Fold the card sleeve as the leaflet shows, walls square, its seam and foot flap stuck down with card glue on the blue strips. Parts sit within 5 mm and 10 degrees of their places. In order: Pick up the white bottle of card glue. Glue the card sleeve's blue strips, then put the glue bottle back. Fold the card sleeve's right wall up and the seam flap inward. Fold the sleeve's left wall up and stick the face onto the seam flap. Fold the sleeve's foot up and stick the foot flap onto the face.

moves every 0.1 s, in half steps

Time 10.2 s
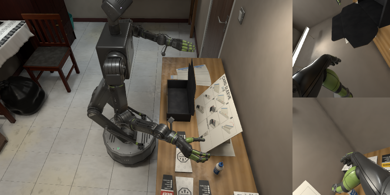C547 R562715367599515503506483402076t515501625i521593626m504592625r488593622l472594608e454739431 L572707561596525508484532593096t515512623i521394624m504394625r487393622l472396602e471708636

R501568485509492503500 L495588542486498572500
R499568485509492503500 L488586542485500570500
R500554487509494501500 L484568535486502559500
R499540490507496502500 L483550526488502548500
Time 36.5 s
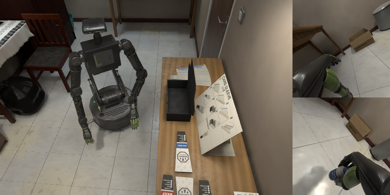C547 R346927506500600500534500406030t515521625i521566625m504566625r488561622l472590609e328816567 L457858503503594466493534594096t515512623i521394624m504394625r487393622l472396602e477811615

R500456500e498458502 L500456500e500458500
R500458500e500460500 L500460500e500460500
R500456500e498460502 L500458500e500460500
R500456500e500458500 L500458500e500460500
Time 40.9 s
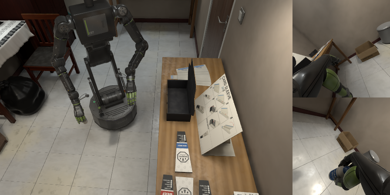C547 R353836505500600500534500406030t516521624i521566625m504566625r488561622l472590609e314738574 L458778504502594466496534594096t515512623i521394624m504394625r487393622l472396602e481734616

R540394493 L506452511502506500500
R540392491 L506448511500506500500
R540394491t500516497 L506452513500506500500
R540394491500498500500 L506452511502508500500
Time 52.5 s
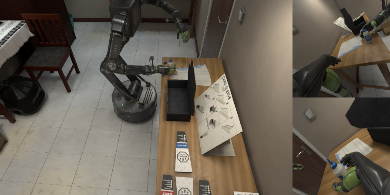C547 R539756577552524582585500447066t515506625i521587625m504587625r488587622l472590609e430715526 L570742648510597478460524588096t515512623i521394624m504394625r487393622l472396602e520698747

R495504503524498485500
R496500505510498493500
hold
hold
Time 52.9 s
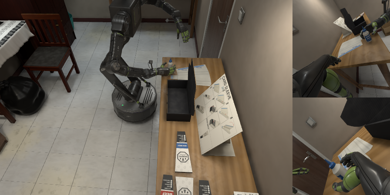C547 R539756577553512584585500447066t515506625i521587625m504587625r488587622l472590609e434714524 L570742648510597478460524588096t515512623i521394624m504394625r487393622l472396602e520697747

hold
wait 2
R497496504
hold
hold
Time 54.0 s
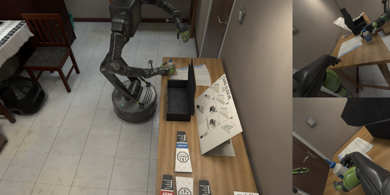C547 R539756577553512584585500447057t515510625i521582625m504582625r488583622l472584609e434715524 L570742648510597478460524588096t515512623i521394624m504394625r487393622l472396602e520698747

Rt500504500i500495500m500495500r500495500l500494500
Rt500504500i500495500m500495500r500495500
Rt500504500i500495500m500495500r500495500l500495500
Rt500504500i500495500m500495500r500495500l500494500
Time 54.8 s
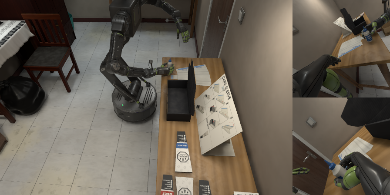C547 R539756577553512584585500447035t515519625i521570625m504570625r488570622l472570609e434715524 L570742648510597478460524588096t515512623i521394624m504394625r487393622l472396602e520698747

Rt500505500i500495500m500495500r500494500l500495500
Rt500502500i500499500m500499500r500494500
Rt500509498i500497499r500499499
Rt500516497i500495499m500499499r500498499
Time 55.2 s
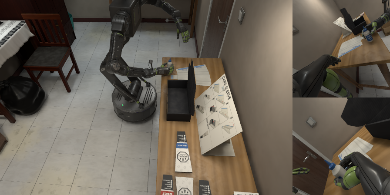C547 R539756577553512584585500447034t516519625i521568626m504568626r488567622l472566609e434715524 L570742648510597478460524588096t515512623i521394624m504394625r487393622l472396602e520698747

Rt500519496i500492498m500496499r500497499
Rt500517496m500496498r500498499
Rt500517496i500489497m500494498r500497499l500498500
hold
Rt499517496r500498499
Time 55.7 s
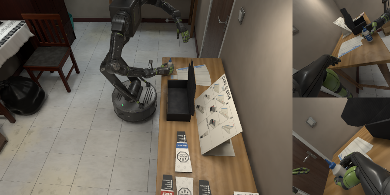C547 R539756577553512584585500447031t516522624i521568625m504568625r487568622l472564609e434715524 L570742648510597478460524588096t515512623i521394624m504394625r487393622l472396602e520698747

hold
hold
Lt505497501i500498499
Lt534476502i501487494m500492499r500497499
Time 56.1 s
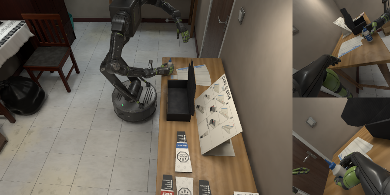C547 R539756577553512584585500447031t516522624i521568625m504568625r487568621l472564609e434715524 L570742648510597478460524588096t516512623i521394624m504394625r487393622l472396602e520698747

Lt557446489i503477488m500478495r499488496l498496497
Lt554420469i505466476m500464486r497475488l494493495
Lt517411453m500468483r496472484l491487489
Lt487433461i503484485m500480486r497480486l490484486
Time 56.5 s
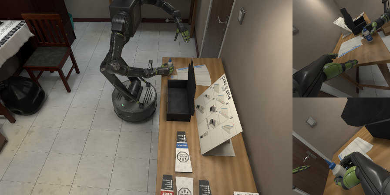C547 R539756577553512584585500447031t516522624i521568625m504568625r487568621l472564609e434715524 L570742648510597478460524588058t580435598i525365607m504360614r485370611l467391599e520698747

Li501493493m501490491r498489491l493489489
Lt487488493i501499499m501496497r499496496
Lt496503506i502503503m500524515r500508506l499499499
Lt492511513i503514512m500580515r503554519l502522512
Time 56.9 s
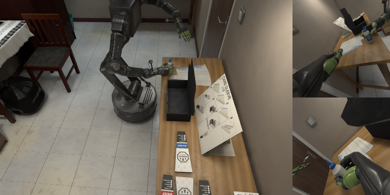C547 R539756577553512584585500447031t516522624i521568625m504568625r487568621l472564609e434715524 L570742648510597478460524588027t559400578i527361603m505355610r483361604l461382591e520698747

Lt484517516i503519514m501606475r506595494l511564507
Lt477517511i501523514m501580446r506589454l517579475
Lt481512506m501533448r504550441l512556454
Li499511505l507519457
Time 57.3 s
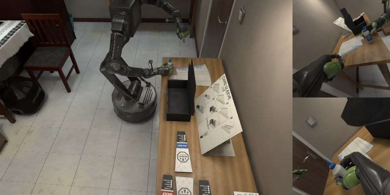C547 R539756577553512584585500447031t516522624i521568625m504568625r487568621l472564609e434715524 L570742648510597478460524588000t537418594i529385619m505460574r490463574l476463575e520698747

Lt496502500m500500493l503500481
Lt499502500m500499494r500499494l501499493
R498490501
R498476501
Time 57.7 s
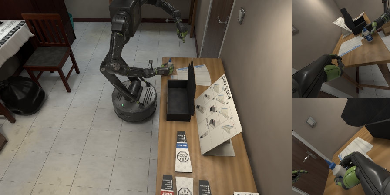C547 R539755577553512584585500447031t516522624i521568625m504568625r487568621l472564609e434714524 L570742648510597478460524588000t533421594i528390621m505460565r490463560l478462555e520698747

R500460500499500498500
R498450501495496498500
R499452503485490497500
R500464504474482493500
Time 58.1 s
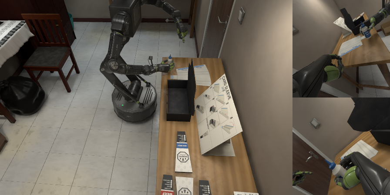C547 R539747577550516585587496450031t515522624i521568625m504568625r487568621l472564609e432710521 L570742648510597478460524588000t533422595i528390621m505460564r490462559l478462554e520698747

R500476509464474492500
R500486513454470490500
R500490513449468488500
R498494513449466488500
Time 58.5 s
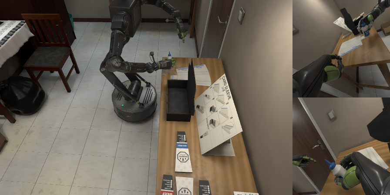C547 R538745580534541585594477473031t515522624i521568625m504568625r487568621l472564609e439701514 L570742648510597478460524588000t533422595i528390621m505460564r490462559l478462554e520698747

R497496508448466487500
R496498505447468485500
R496498502446470483500
R498500501448472482500
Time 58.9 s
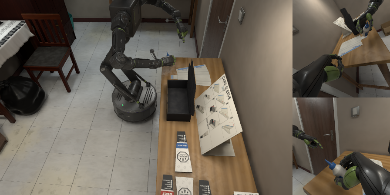C547 R538746580522569569593464507031t515522624i521568625m504568625r487568621l472564609e448689510 L570742648510597478460524588000t533422595i528390621m505460564r490462559l478462554e520697747

R499500498447472480500
R499502498447472480500
R500502496448472478500
R502502495448474478500t499517496i499490498r501498500
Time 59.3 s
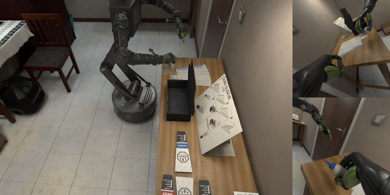C547 R538747578522588542582460541031t515522624i521568625m504568625r487568621l472564609e456679508 L570742648510597478460524588000t533422595i528390621m505460564r490462559l478462554e520697747

R501502493447474476500
R502502490446476474500
R502504487448476473500
R502504487449476472500
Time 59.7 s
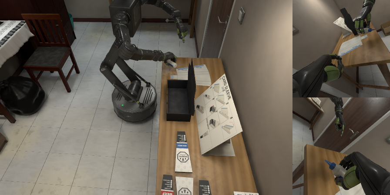C547 R539748574535593510565468569031t515522624i521568626m504568625r488568622l472564609e462671508 L570742648510597478460524588000t533422595i528390621m505460564r490462559l478462554e520697747

R503502489449478472500
R505502488449480472500e513498502
R507500487450480470500e501518502
R506502486449480468500e496524500
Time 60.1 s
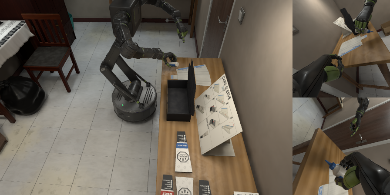C547 R542749570554583483548487587031t515522624i521568626m504568625r488568622l472564609e465670508 L570742648510597478460524588000t533422595i528390621m505460564r490462559l478462554e520698747

R506500486451480467500e502522504
R509498486451480467500e504518503
R507500487450480465500e496528502
R507498487452482464500
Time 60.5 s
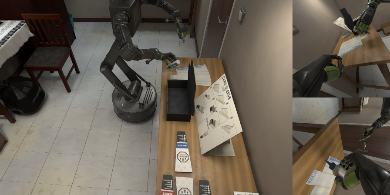C547 R544748566575557466534511593031t515522624i521568626m504568625r488568622l472564609e465675509 L570742648510597478460524588000t533422595i528390621m505460564r490462559l478462554e520697747

R506502486454484463500
R509500486454482461500
R507500487458484463500
R504500491465488471500
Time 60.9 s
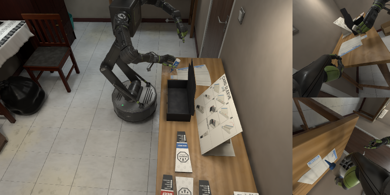C547 R547747563590521462530534589031t515522624i521568626m504568625r488568622l472564609e464681510 L570742648510597478460524588000t533422595i528390621m505460564r490462559l478462554e520697747

R502500495476492481500
hold
hold
R498498501500500500500
hold
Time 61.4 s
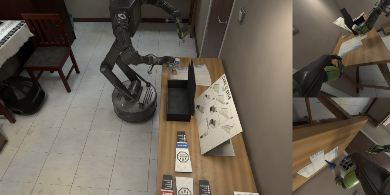C547 R547747562593510464530541586031t515522624i521568626m504568625r488568622l472564609e465683510 L570742648510597478460524588000t533422595i528390621m505460564r490462559l478462554e520697747

R499506503
R498518505
R498524505
R497524506e518514509
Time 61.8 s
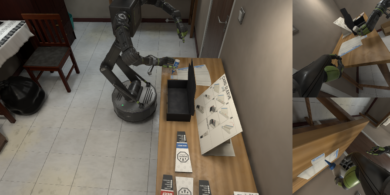C547 R547750563593510464530541586031t515522624i521568626m504568625r488568622l472564609e466685511 L570742648510597478460524588000t533422595i528390621m505460564r490462559l478462554e520697747

R497520504
R499514503
R498510501
R498506501
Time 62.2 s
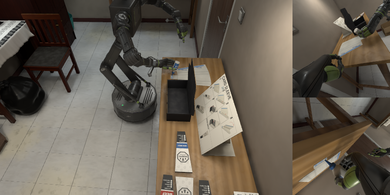C547 R547754563593509464530541586031t515522624i521568626m504568625r488568622l472564609e469687512 L570742648510597478460524588000t533422595i528390621m505460564r490462559l478462554e520698747

R498502501
hold
Rt502518496i499490497m501495499
hold
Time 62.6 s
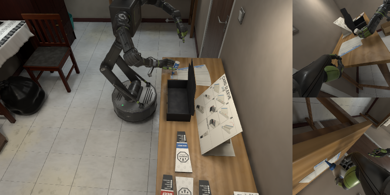C547 R548755563593510464529541586031t514522624i520567625m504568625r488569622l472564609e469687512 L570742648510597478460524588000t533422595i528390621m505460564r490462559l478462554e520698747

R497500499
R497498499
R496496500
R495494494
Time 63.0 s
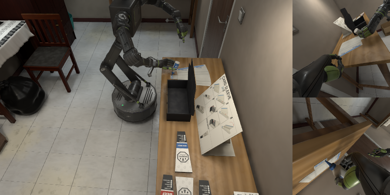C547 R547754563593510464529541586031t514522624i520567625m504568625r488569622l472564609e469687512 L570742648510597478460524588000t533422595i528390621m505460564r490462559l478462554e520698747

R494494480
R496496471
R497496468
R502498474
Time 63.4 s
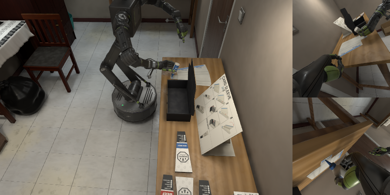C547 R546754558593510464529541586031t515522624i520568625m504568625r488568622l472564609e465685510 L570742648510597478460524588000t533422595i528390621m505460564r490462559l478462554e520698747

R510498488
R512496505
R508496520
R503498532
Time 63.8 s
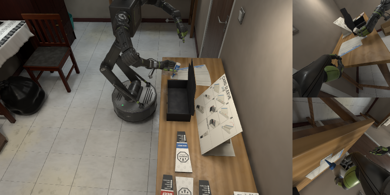C547 R549754559593510464530541586031t515522624i520568625m504568625r488568622l472564609e466685511 L570742648510597478460524588000t533422595i528390621m505460564r490462559l478462554e520698747

R499498537e529510512
R500492530
R500484518
R511480521
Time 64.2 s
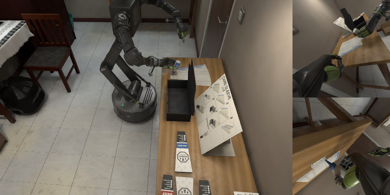C547 R549752564593510464530541586031t515522624i520568625m504568625r488568622l472564609e470686512 L570742648510597478460524588000t533422595i528390621m505460564r490462559l478462554e520697747

R530480545
R545486569
R553494579e581524546
R545504569e572522546
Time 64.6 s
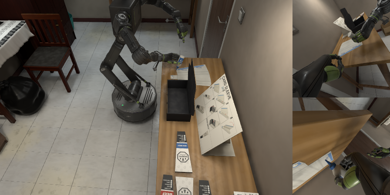C547 R560751578593510464529541586031t515522624i520568625m504568625r488568622l472564609e482690518 L570742648510597478460524588000t533422595i528390621m505460564r490462559l478462554e520698747

R530510548e549520537
R511514526e526516525
R501512511
R508508503501498497500
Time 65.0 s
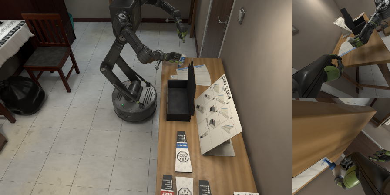C547 R563754583593510464529541586031t515522624i520568625m504568625r488568622l472564609e489693524 L570742648510597478460525588000t533422595i528390621m505460564r490462559l478462554e520697747

R527502504502496499500
R540498508500494500500
R544496511500492500500
R544498511500492500500
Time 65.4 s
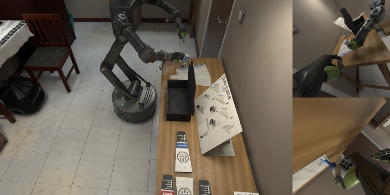C547 R572754585594509468526541588031t515522624i520568625m504568625r488568622l472564609e492693526 L570742648510597478460524588000t533422595i528390621m505460564r490462559l478462554e520697747

R543498509500492500500
R541498510500492500500e524492517
R541498510500492500500
R543498509500494500500
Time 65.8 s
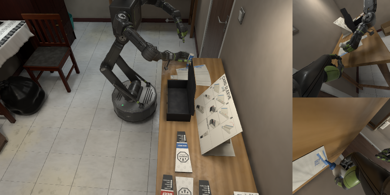C547 R582754588596509474521541589031t515522624i520567625m504568625r488568622l472564609e497692530 L570742648510597478460524588000t533422595i528390621m505460564r490462559l478462554e520697747

R543498509500494500500
R543498509500492500500
R541496510500492500500
R540498508500492500500
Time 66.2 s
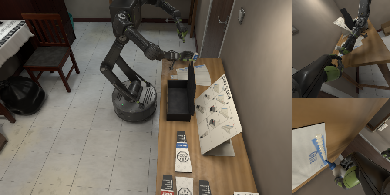C547 R591754590597509479516541590031t515522624i520567625m504568625r488568622l472564609e501693534 L570742648510597478460524588000t533422595i528390621m505460564r490462559l478462554e520697747

R541498510500492500500
R542498507500494500500e519504524
R543498509500494500500
R544498511500492500500
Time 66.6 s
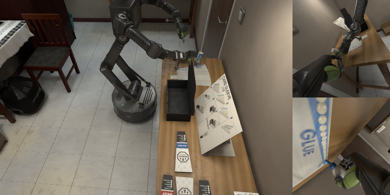C547 R601754592598509484511541591031t515522624i520567625m504568625r488568622l472564609e504694538 L570742648510597478460524588000t533422595i528390621m505460564r490462559l478462554e520697747

R541498510500492500500
R541496510502494499500
R543496509502494499500e503534532
R539498506500494500500e510526536
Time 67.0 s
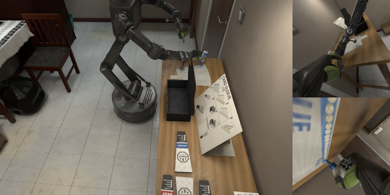C547 R611754595599509489506540591031t515522624i520567625m504568626r488568622l472564609e506700545 L570742648510597478460524588000t533422595i528390621m505460564r490462559l478462554e520697747

R536500504498496501500e524500537
R530500505498496501500
R518492504
R504486500t503518496i501490497m499495498r499498499
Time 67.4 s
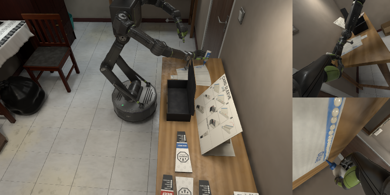C547 R617754596599510492503541591031t515522624i520567625m504568626r488568622l472564609e511697551 L570742648510597478460525588000t533422595i528390621m505460564r490462559l478462554e520697747

R496476500502500499500
R495464498
R496474500
R496488500
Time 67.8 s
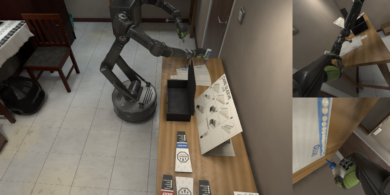C547 R617749596599509492503541591031t517522625i521567625m503568625r487567621l472564609e510697548 L570742648510597478460525588000t533422595i528390621m505460564r490462559l478462554e520697747

Rt500518496
hold
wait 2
R493496499
hold
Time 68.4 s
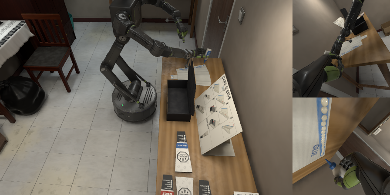C547 R617749596599509492503541591031t517522625i521567625m503568625r487567621l472564609e510697548 L570742648510597478460525588000t533422595i528390621m505460564r490462559l478462554e520697747

R493498499t499518496m501496499
hold
R496496500
Rt499518496r501500500
